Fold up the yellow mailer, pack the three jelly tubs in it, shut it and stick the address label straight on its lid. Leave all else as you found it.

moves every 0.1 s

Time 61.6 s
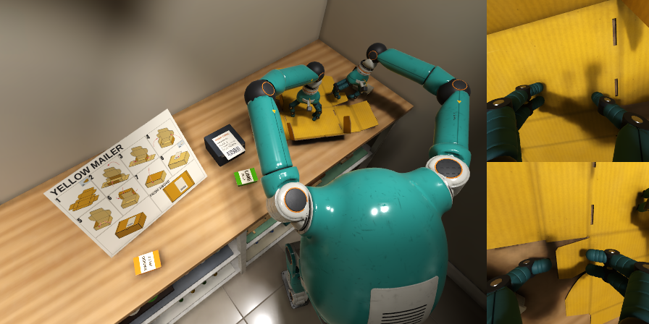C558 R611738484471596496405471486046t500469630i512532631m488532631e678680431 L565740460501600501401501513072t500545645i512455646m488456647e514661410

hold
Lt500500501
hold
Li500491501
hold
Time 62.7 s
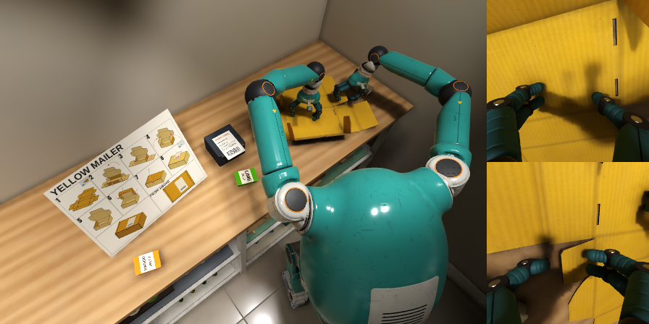C558 R612739484469595496406469486047t500467630i512532631m488532631e679681431 L565740460501600501401500513072t500545646i512456646m488456646e514660410

R494504502
R488505502
R484500502
R482492502500500501500 Lt500501501
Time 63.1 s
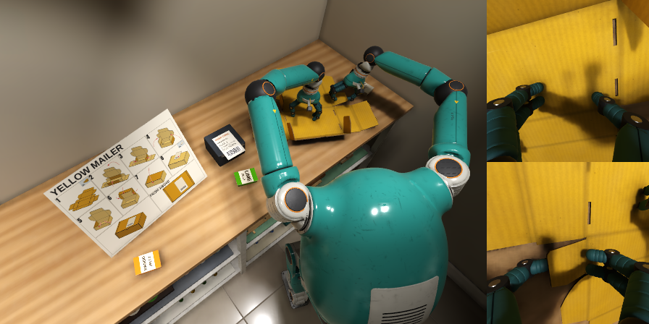C558 R607739484469595496406469486047t500467630i512532631m488532631e676681432 L565740460500600500401500513072t500545646i512456646m488456646e514660410

R479486504499500502500
R476482506499500503500 Li500490501
R472484507 Lm500500501
R470490506t500500499
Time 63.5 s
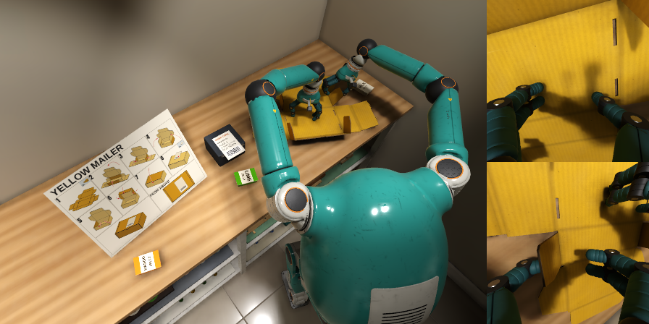C558 R596732486467594495407466486048t500467630i512532631m488532631e668679434 L565740460500600501401500513072t500545646i512456646m488456647e514660410

R467497505e473496505
R468506504t500501499e473500505
R472515503500500498500e475504503
R477521502500500497500
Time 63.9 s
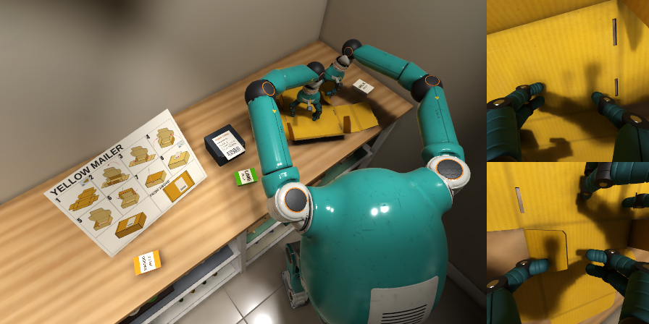C558 R583734486468595496406468486048t500467629i512532631m488532631e656679436 L565740460500600501401500513072t500545646i512456647m488456647e514660410

R485524501500500497500
R493523501500500497500t500501500 Li500490501m500499500
R498514502
R499507502t500500502
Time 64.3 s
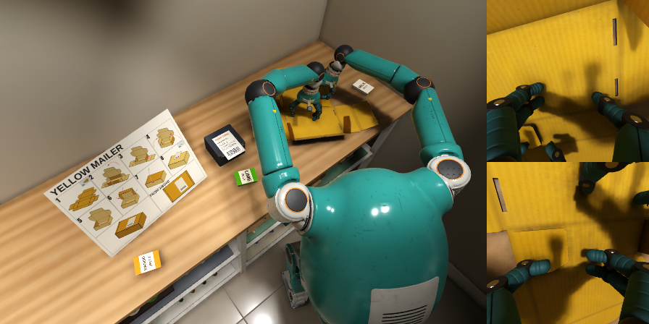C558 R581740486472596496405472486046t500468627i512532631m488532631e651682437 L565740460500600501401500513072t500545646i512456647m488456647e514660410

R505494501t500499503
R512481499500499500500t500505503i500496500m500496500 Lt500501500
R520479497501500495500t500506501i500495500m500495500
R524487496501500490500t500506500i500495500
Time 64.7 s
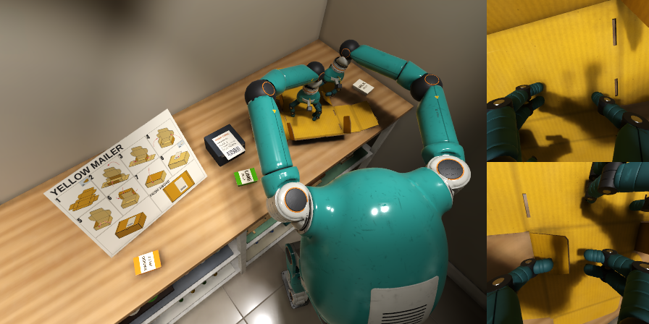C558 R587733484477597497404477486039t500473630i512528631m488529631e655678436 L565740460501600500401501513072t500545645i512455647m488456647e514660410

R521495497500500489500t500504500i500495500m500495500
R515500499499500490500i500495500m500495500e498490499
R510502500498500493500t500502500i500495500m500495500 Lt500502501
R507502501497499495500t500502500i500495500m500495500
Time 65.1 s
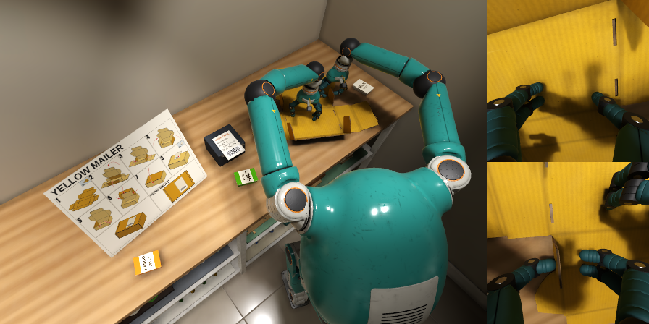C558 R593732483489599496402489486030t500476630i512523631m488523631e656674436 L565740460501600500401501513072t500545645i512455647m488456647e514661410

R506502502497499496500t500502500i500495500m500495500
R504503502497500496500t500503500i500495500m500495500
R504503502497500496500t500503500i500495500m500495500
R505503502497500496500t500504500i500495500m500495500 Lm500499500
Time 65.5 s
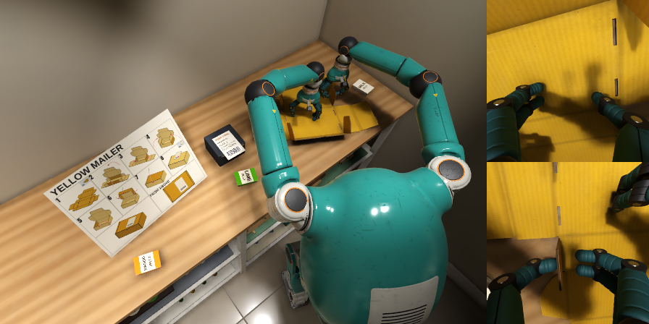C558 R595732483494600492401493486023t500478630i512518631m488518631e653674436 L565740460501600500401501513072t500545645i512455647m488456647e514660410

R505503502497500496500t500504500i500495500m500495500
R505503502496500496500t500504500i500495500m500495500
R505502502497499496500t500504500i500495500m500495500
R505503502497499497500t500504500i500495500m500495500
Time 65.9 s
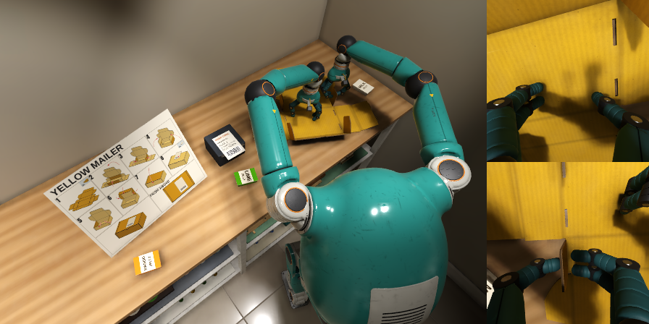C558 R598733483501599488401499485011t500483630i512511631m488512631e649675436 L565740460501600500401501513072t500545645i512455647m488456647e514660410

R503503502498500498500t500504500i500495500m500495500 Lm500498501
Rt500505500i500495500m500495500
Rt500505500i500495500m500494500
Rt500505500 Lm500498500
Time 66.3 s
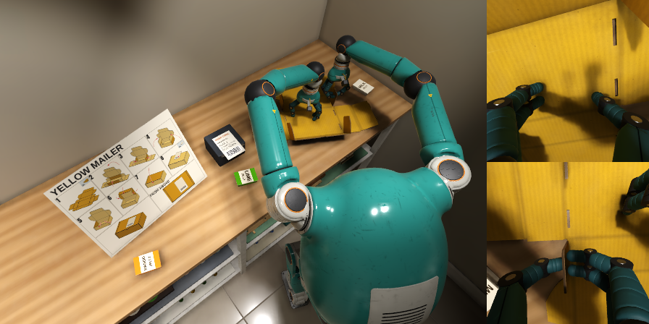C558 R599733483502599487401500485001t500488631i512506631m488506631e648675436 L565740460501600501401501513072t500545645i512456647m488456647e514660410

Rt500500499i500499499m500499499
Rt500506495i500495496m500495496 Lt500503501
R500501502t500513490i500490493m500490492
R501499497502501500500t500517487i500487491m500486491
R503497491504502500500m500487491
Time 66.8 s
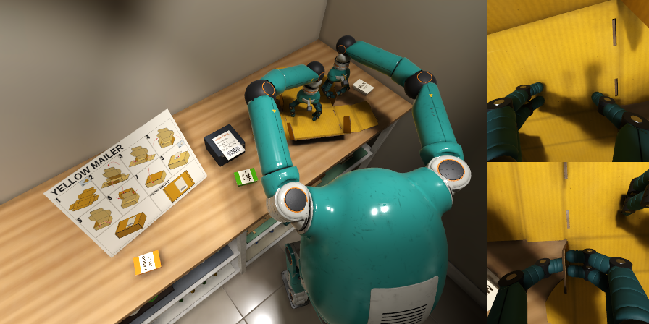C558 R598733482502599488401500486000t500490629i512505630m488505630e650675436 L565740460501600500401501513072t500545646i512455647m488456647e514660410

R505497486504502501500t500516488i500486491m500486491
R505498485504502501500
R503500484505501500500e521490495 Li500493500
R502501483505500500500i500485490m500486492 Lt500501500i500496500
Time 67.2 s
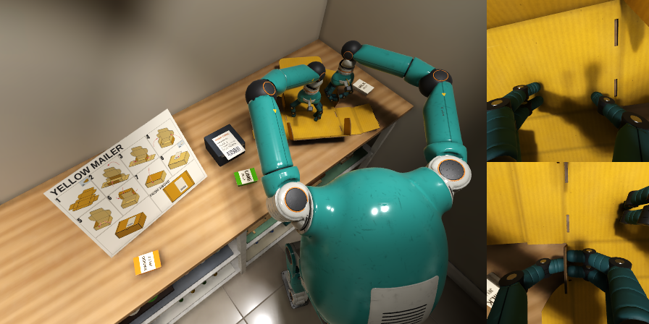C558 R600732477500600496401500488000t500490629i512505631m488505630e660671435 L566740460500600500401500514075t500544646i512450647m488454647e515660410

R501504483505499501500 Lt500495500i500505500m500505500
R501507483505499501500 Lt500489499i500512500m500510500
R501511483505499500500 Lt500483498i500517500m500515499
R501515483504499500500
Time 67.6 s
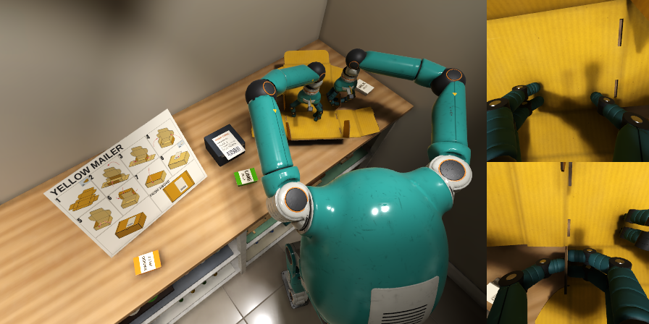C558 R601732471499600507401499489000t500490629i512506631m488505629e668669432 L566740460500600501401500513071t500542645i512452646m488457646e515660410

R502518485503499500500 Lt500489499i500511500m500509500
R502521486501499499500 L498517501t500494501i500510501m500502501
R501520490 L498509500t500498501i500508501m500496501
R500517496498499499500 L498498500t500504501i500504501m500491501
